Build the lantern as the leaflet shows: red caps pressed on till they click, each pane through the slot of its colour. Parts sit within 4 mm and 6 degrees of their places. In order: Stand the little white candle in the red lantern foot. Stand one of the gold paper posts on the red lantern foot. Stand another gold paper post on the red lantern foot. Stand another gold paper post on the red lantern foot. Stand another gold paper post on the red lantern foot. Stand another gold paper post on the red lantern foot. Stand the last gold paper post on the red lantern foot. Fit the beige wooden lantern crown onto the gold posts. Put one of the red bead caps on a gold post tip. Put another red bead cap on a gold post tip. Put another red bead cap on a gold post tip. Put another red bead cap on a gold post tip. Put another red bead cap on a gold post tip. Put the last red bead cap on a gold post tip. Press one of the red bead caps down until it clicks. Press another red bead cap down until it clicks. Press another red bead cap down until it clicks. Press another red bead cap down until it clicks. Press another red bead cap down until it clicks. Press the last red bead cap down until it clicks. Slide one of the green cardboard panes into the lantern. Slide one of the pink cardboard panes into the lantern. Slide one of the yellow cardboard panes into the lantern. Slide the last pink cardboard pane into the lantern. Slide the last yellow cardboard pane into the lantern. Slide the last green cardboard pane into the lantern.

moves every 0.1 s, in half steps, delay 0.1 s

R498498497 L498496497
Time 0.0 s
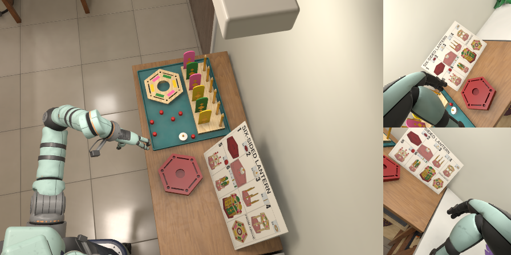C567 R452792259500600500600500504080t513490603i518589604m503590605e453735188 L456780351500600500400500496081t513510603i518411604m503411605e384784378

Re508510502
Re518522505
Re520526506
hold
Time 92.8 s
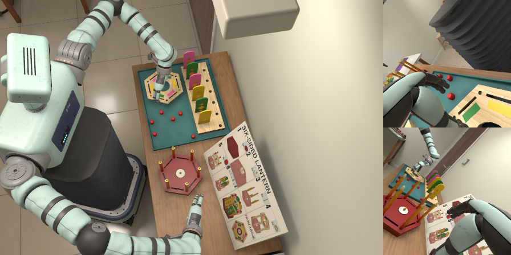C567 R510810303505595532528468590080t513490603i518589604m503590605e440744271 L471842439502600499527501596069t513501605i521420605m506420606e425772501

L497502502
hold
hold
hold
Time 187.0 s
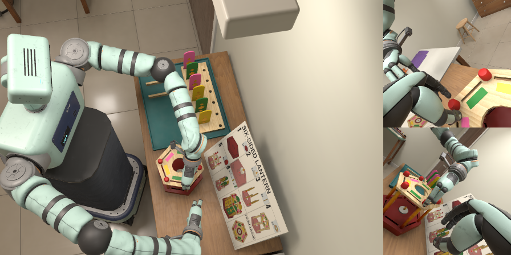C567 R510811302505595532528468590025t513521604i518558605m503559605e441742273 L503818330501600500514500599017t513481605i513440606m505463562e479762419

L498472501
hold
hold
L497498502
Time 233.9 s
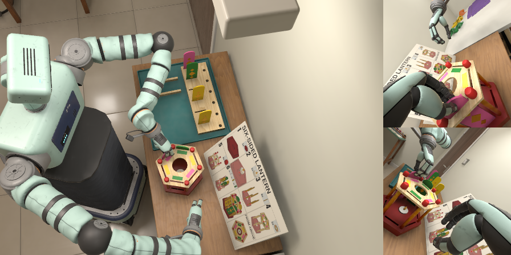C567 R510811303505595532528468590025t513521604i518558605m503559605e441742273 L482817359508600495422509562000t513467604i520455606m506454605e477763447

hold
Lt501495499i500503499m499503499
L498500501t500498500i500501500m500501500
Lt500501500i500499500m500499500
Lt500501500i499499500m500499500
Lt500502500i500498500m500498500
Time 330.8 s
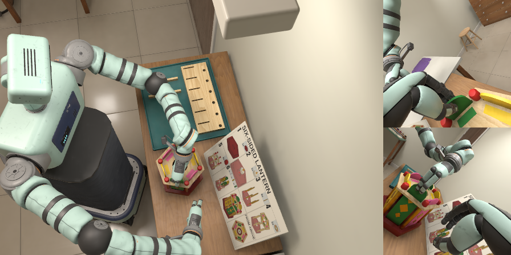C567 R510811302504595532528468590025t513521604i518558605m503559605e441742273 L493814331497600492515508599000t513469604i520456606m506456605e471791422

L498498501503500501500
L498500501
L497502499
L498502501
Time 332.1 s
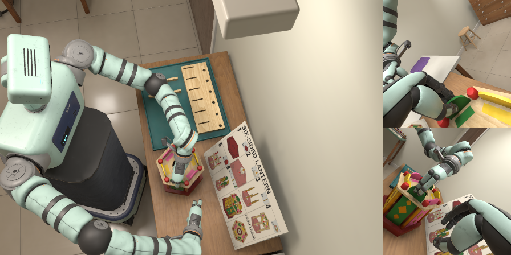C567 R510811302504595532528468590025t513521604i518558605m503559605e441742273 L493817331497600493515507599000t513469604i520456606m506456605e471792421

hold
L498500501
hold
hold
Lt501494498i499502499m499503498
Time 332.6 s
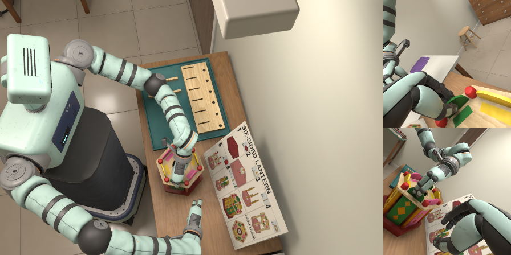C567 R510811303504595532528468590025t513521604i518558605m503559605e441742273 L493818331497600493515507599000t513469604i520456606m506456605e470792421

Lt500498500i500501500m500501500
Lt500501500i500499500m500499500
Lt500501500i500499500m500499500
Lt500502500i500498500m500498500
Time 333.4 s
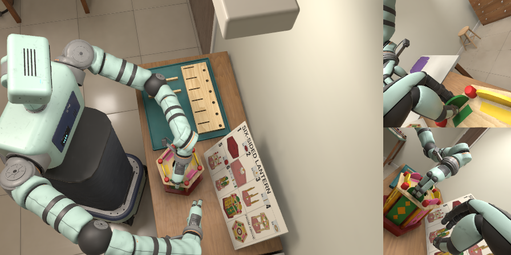C567 R510811302504595532528468590025t513521604i518558605m503559605e441742273 L493818331497600493515507599008t513473605i520453607m506452605e470792421

Lt500499500i500497499
L498494504t500499500i500498500m500498500
L498482508t500501500i500497501m500497500
L499466513
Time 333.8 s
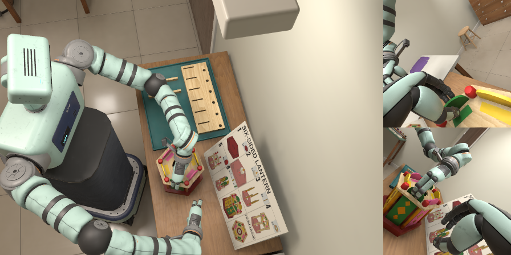C567 R510811302504595532528468590025t513521604i518558605m503559605e441742273 L493818331497600493515507599016t513475605i520447605m506447606e470792421

L499450532i500498500
L500436552
L500430562
L501434564
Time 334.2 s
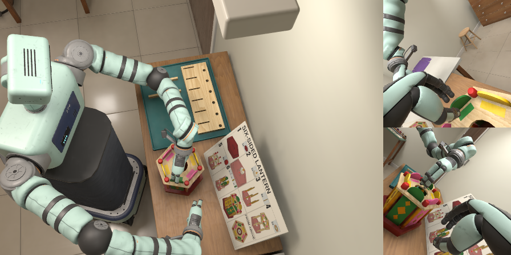C567 R510811302504595532528468590025t513521604i518558605m503559605e441742273 L493808338497600493515507599020t513477605i520444605m506444606e473788427

L499450550
L500468533
L499482517
L498492504
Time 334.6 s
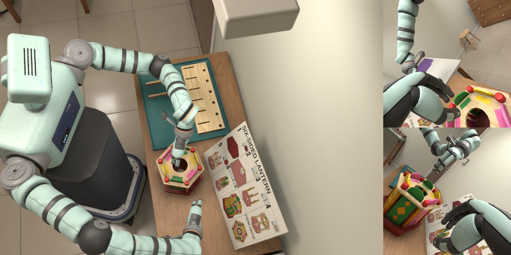C567 R510810303504595532528468590025t513521604i518558605m503559605e441742273 L494798348497600493515507599020t513477605i520444605m506444606e475782436

hold
hold
hold
hold
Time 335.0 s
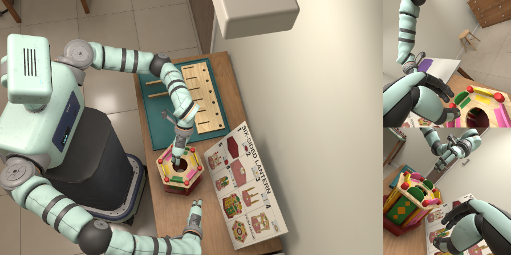C567 R510811302504595532528468590025t513521604i518558605m503559605e441742273 L494797349497600493515507599020t513477605i520444605m506444606e475782437

hold
hold
hold
hold
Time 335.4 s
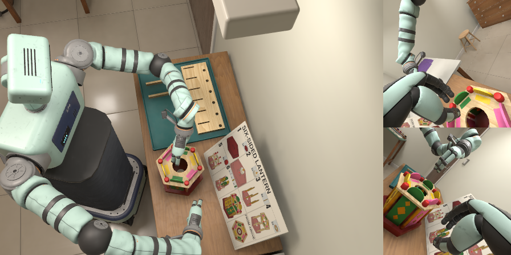C567 R510811303504595532528468590025t513521604i518558605m503559605e441742273 L494797349497600493515507599020t513477605i520444605m506444606e475782437

hold
hold
hold
hold
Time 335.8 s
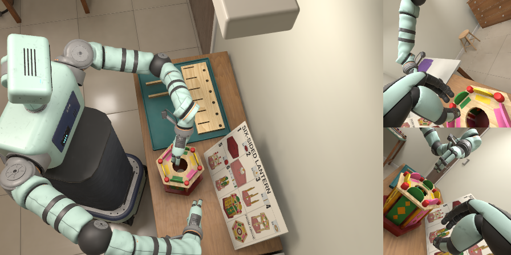C567 R510811303504595532528468590025t513521604i518558605m503559605e441742273 L494797349497600493515507599020t513477605i520444605m506444606e475782437

done
